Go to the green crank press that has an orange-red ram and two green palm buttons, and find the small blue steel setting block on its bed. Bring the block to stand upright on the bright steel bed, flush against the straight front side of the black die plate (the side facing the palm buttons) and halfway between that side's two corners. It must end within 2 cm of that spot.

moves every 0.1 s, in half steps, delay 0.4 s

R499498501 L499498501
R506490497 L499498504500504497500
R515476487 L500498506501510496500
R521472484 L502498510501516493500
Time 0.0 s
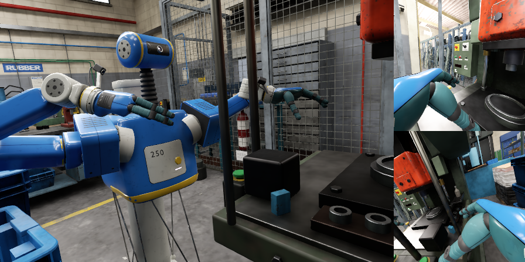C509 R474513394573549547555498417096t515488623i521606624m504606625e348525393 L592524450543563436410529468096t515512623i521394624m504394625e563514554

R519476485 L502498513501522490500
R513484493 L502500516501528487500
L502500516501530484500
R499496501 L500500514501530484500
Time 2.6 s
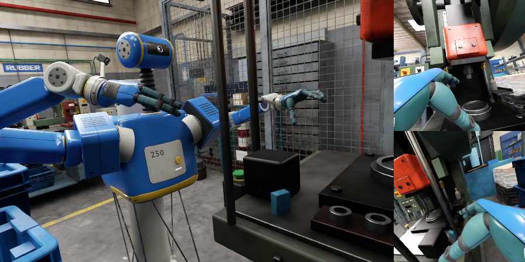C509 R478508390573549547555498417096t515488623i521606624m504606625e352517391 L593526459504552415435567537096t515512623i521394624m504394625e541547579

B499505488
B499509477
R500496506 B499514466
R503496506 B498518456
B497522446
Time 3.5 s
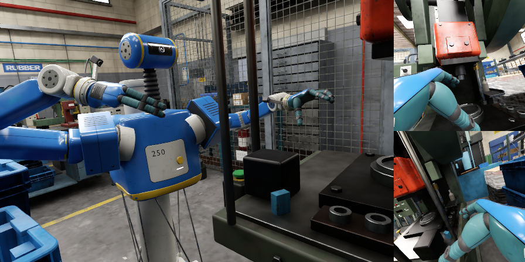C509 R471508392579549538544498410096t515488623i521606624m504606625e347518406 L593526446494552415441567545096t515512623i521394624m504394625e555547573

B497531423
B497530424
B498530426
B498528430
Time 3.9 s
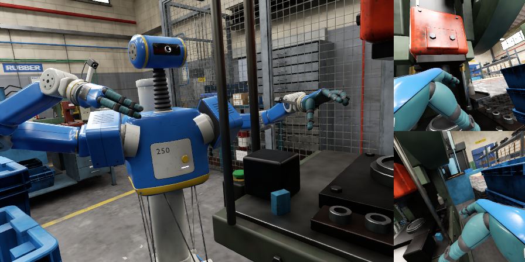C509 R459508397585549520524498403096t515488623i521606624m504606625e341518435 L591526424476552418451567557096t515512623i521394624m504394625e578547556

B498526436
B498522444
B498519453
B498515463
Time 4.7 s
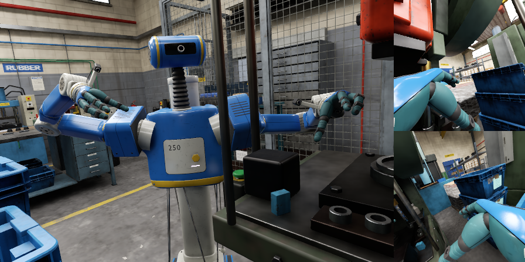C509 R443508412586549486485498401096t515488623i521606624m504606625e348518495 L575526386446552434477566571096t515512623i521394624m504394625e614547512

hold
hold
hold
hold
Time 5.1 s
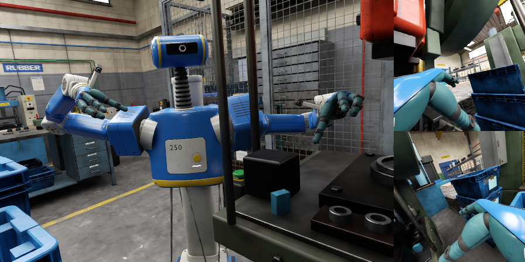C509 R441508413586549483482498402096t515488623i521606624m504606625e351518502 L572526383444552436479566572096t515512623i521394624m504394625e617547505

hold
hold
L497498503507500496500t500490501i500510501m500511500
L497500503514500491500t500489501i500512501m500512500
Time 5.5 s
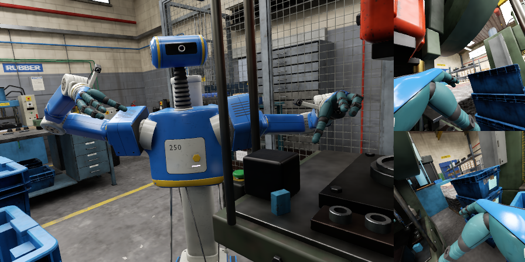C509 R441508413586549483482498402096t515488623i521606624m504606625e351518501 L572526383444552436479567572096t515512623i521394624m504394625e617547505

L493500502520500488500t500487501i500513500m500512500
L486504497522500485500t500488500i500511500m500512500
L480506492528500482500t500488500i500512500m500512500e509456464
L474508489529498481500t500488500i500512500m500512500e507460449
L471508489529498481500t500497500i500502500m500501500
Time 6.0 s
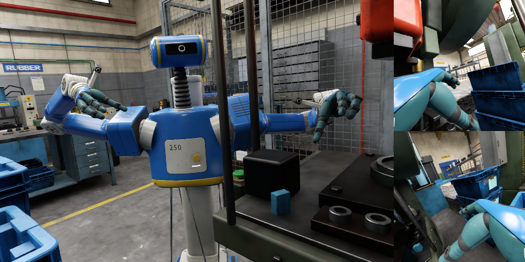C509 R441508413586549483482498402096t515488623i521606624m504606625e351518501 L572526383445557438481563575086t515504624i521404626m504402625e617545505

L470510491529496481500t500487499i500507499m500504499
L467510491529494478500t500497500i500503500m500505500
L466510492529494478500t500497500m500505500
L463510495526492478500t500496500i500504500m500501500
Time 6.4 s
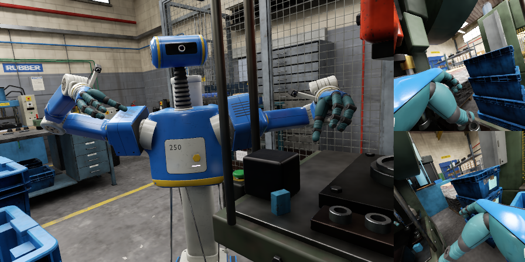C509 R441508413586549483482498402096t515488623i521606624m504606625e351518501 L568529382453574451488549586057t515490625i521418625m504417625e619536497

L465512497525492477500t500501500i500500501m500501500
L466512498525490477500t500501500i500499500
L465512499523490475500
L462514502522488474500
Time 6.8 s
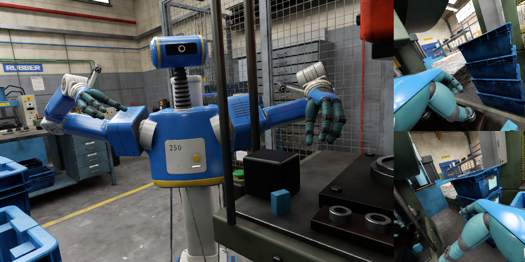C509 R441508413586549483482498402096t515488623i521606624m504606625e351518501 L561533380469590471490527596046t515483624i521423625m504422625e618520482

L463514504521488473500
L465514505519488471500
L466518506518488473500
L466520509516486471500
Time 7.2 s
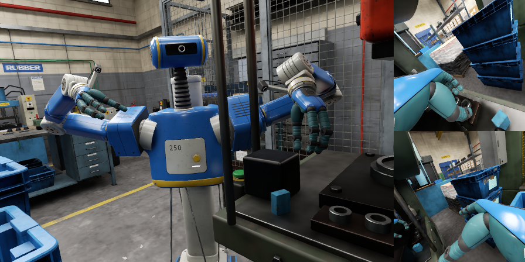C509 R441508413586549483482498402096t515488623i521606624m504606625e351518501 L554536380487598487486511598046t515483624i521423625m504423625e612508469

L468522511515486470500
L471526511512488473500
L473530511509490476500
L482532510507492481500e461488460
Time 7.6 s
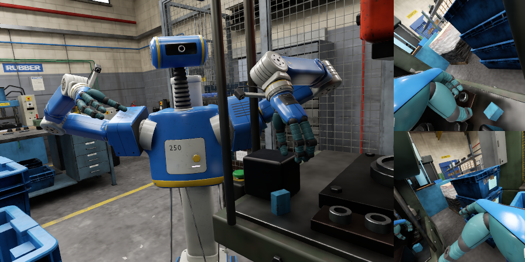C509 R441508413586549483482498402096t515488623i521606624m504606625e351518501 L547541381508600502478500597046t515483624i521423625m504423625e602496456

L490530507504494487500
L497518506
hold
hold
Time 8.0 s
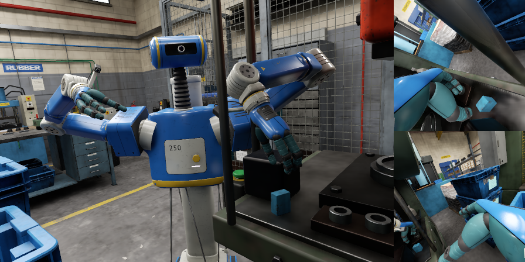C509 R441508413586549483482498402096t515488623i521606624m504606625e351518501 L542546383525596511470497595046t515483624i521423625m504423625e592491448

L501498501
hold
hold
hold
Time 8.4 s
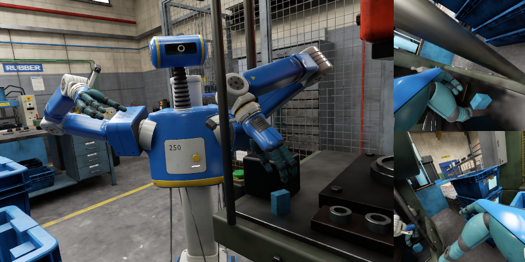C509 R441508413586549483482498402096t515488623i521606624m504606625e351518501 L541551384531594514467497594046t515483624i521423625m504423625e589490444

L502496504
hold
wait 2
L501514501
L501532501
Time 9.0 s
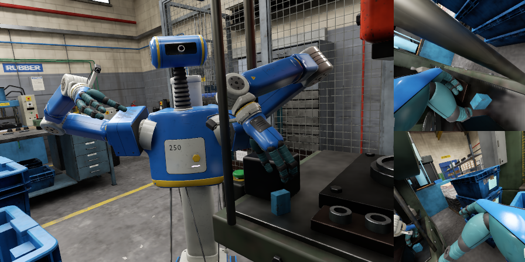C509 R441508413586549483482498402096t515488623i521606624m504606625e351518501 L541551384531594514467497594046t515483624i521423625m504423625e589490444

L501546501
L503550500
L503546503500502500500
L503538503
L503528503e493498493
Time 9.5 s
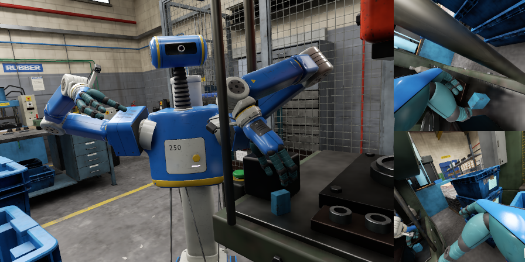C509 R441508413586549483482498402096t515488623i521606624m504606625e351518501 L541554384531594514467497594046t515483624i521423625m504423625e589491443

L503518503e491492497
Le494496500
L501500501
hold
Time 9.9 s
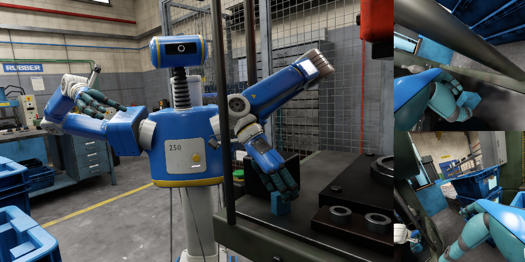C509 R441508413586549483482498402096t515488623i521606624m504606625e351518501 L541564384531594514468497595046t515483624i521423625m504423625e588492441

hold
Lt500495500i500505500m500505500
hold
Lt500495500i500505500m500505500
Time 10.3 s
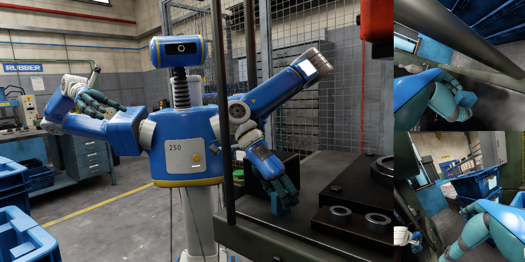C509 R441508413586549483482498402096t515488623i521606624m504606625e351518501 L541567384531594513468497595046t515483624i521423625m504423625e587491441

Lt500496500i500505500m500505500
Lt500496500i500505500m500505500
Lt500496500i500505500m500505500
Lt500496500i500505500m500505500
Lt500496500i500505500m500505500
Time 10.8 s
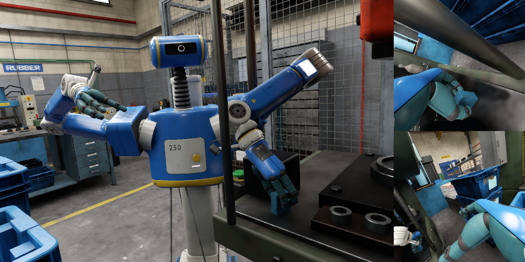C509 R441508413586549483482498402096t515488623i521606624m504606625e351518501 L541567384531594513468497595037t515479624i521427625m504428625e587491441

Lt500495500i500505500m500505500
Lt500495500i500505500m500505500
Lt500495500i500500499m499500500
Lt500494499i500504499m500502499
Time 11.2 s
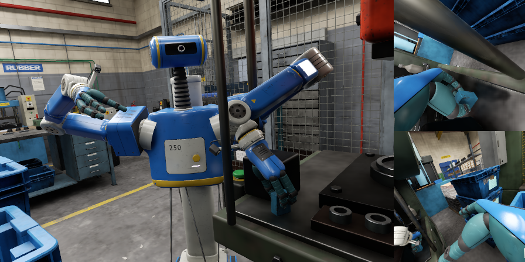C509 R441508413586549483482498402096t515488623i521606624m504606625e351518501 L541567384531594513468497595026t515475624i521433625m504434625e587491441

Lt501483494i499512496m500506497
Lt503473489i499519493m501510496
Lt503471487i499520492m501511495
Lt503471488i499521492m501512496
L501494501
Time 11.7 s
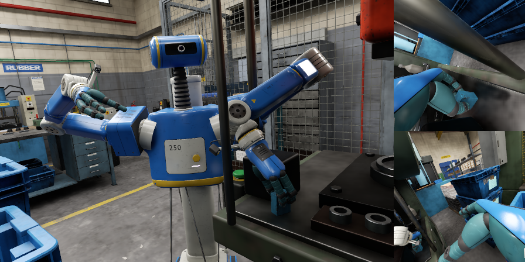C509 R441508413586549483482498402096t515488623i521606624m504606625e351518501 L541567384531594513468497595019t515471625i521436625m504437626e587491441

L503476500
L503456497500504500500m500511495
L507442493499514499500
L515438490499522499500
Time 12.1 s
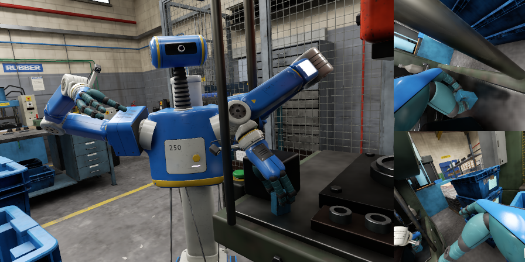C509 R441508413586549483482498402096t515488623i521606624m504606625e351518501 L541567384531594513468497595016t516469624i520438625m505438625e587491441

L522442491500528500500
L530452495500534500500
L534464502500538500500
L534470511500536500500
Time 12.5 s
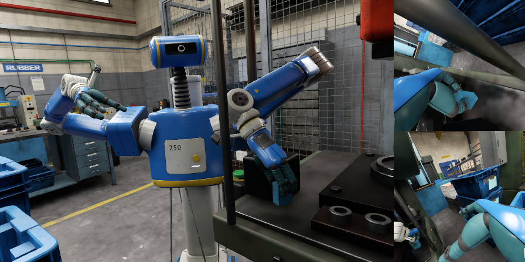C509 R441508413586549483482498402096t515488623i521606624m504606625e351518501 L543559383532594511474498597016t516469624i519438625m504439625e589490444

L536476520500536500500
L537480527500536500500
L542486534500538500500
L545488543500536500500t501470488
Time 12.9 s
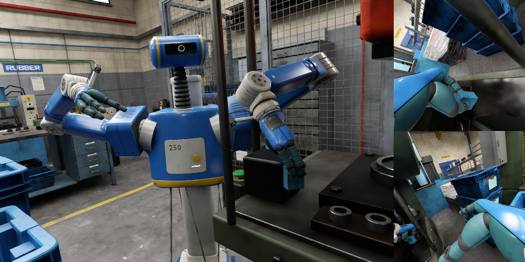C509 R441508413586549483482498402096t515488623i521606624m504606625e351518501 L549550381534594503500497600016t516469624i519438625m504439625e599494453

L548494551500536500500
L551498557500534500500e539584578
L554502565500532500500e529588586
L557506571501532499500
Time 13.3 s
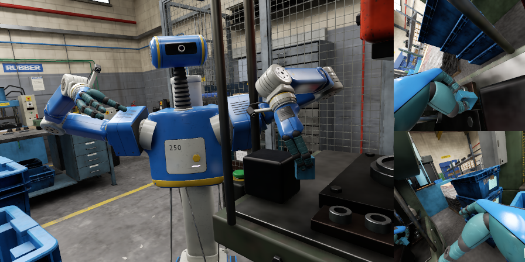C509 R441508413586549483482498402096t515488623i521606624m504606625e351518501 L558547387533594493527497596016t516469624i519438625m504439625e611505466

L560512574501530499500
L562518574501526499500
L565526576501522499500e484594589
L567530575501520499500
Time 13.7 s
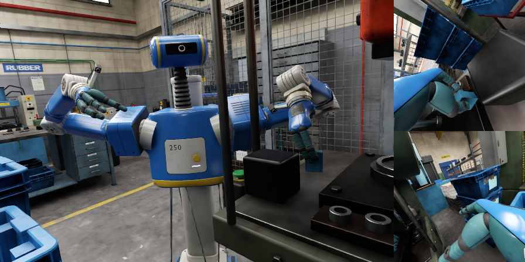C509 R441508413586549483482498402096t515488623i521606624m504606625e351518501 L571548402530594484553498585016t515469624i519438625m504439625e620530489

L562534565503516500500
L555538553503512500500
L546538536501508499500
L536534520501504499500
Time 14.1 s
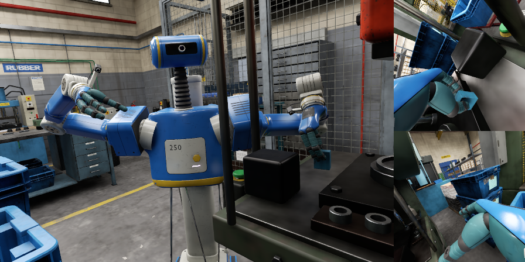C509 R441508413586549483482498402096t515488623i521606624m504606625e351518501 L585554418527594478568498574016t515469624i519438625m504439625e616551508

L521526509
L511516503
L504506501
hold
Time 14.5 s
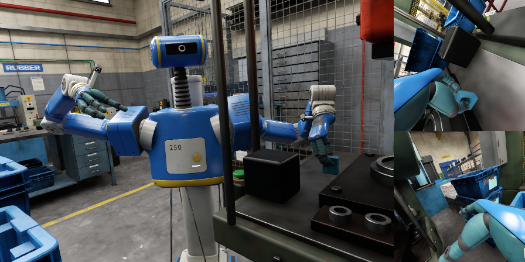C509 R441508413586549483482498402096t515488623i521606624m504606625e351518501 L595563426525594477572498569016t515469624i519438625m504439625e609562518

hold
hold
hold
L497494500
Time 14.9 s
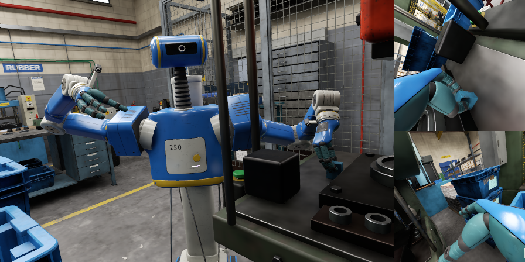C509 R441508413586549483482498402096t515488623i521606624m504606625e351518501 L597566426525594477572497569016t515469624i519438625m504439625e608564519

L496492502t500470488i501520492
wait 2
Li498518493
hold
L499496499t504471488m500513494
L500496497500496500500
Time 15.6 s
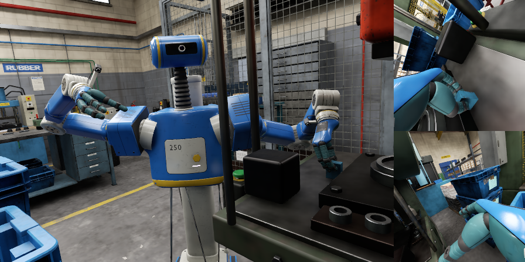C509 R441508413586549483482498402096t515488623i521606624m504606625e351518501 L596566426525594477572497569016t514469624i523439625m504438626e608563519

L500496494500492500500
L501496493500492500500
L501496493500494500500
L501496496
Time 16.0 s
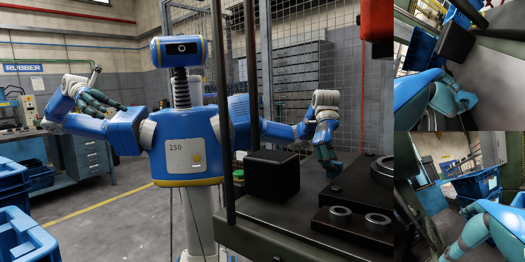C509 R441508413586549483482498402096t515488623i521606624m504606625e351518501 L596566426525594477572497569016t513469624i521439625m504438626e608563518

L499496501
hold
Lt504470488
hold
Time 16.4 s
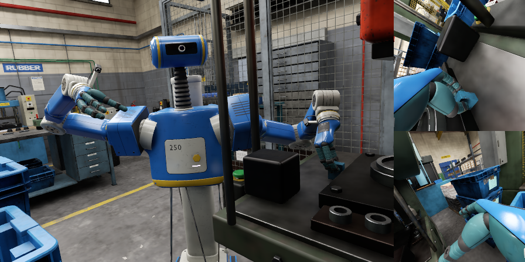C509 R441508413586549483482498402096t515488623i521606624m504606625e351518501 L597566424526594479568497573016t514469624i521439625m504438625e609562518

hold
hold
L499500501
L499504501
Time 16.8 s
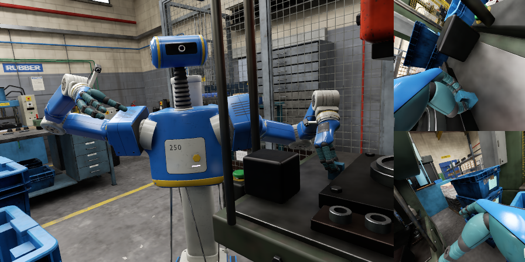C509 R441508413586549483482498402096t515488623i521606624m504606625e351518501 L597566424526594479568497573016t514469624i521439625m504438625e609562518

hold
hold
L499498501t504477492i499514495m500509496
L500498500t501492498i500505499m500503499
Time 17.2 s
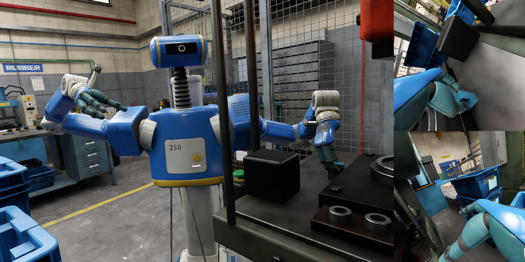C509 R441508413586549483482498402096t515488623i521606624m504606625e351518501 L597566424526594479568497573016t514469624i521439625m504438625e609563518

Lt500501500i500499500m500499500
Lt500503500i500497500m500497500
Lt500504500i500495500m500495500
Lt500515499i500483499m500484499
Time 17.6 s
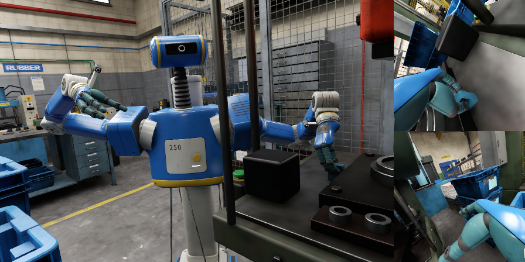C509 R441508413586549483482498402096t515488623i521606624m504606625e351518501 L597567424526594479568497573017t515470624i521439625m504438625e609563518

Lt500518499i500482500m500482500
Lt500513500
Lt500505500m500494500
hold
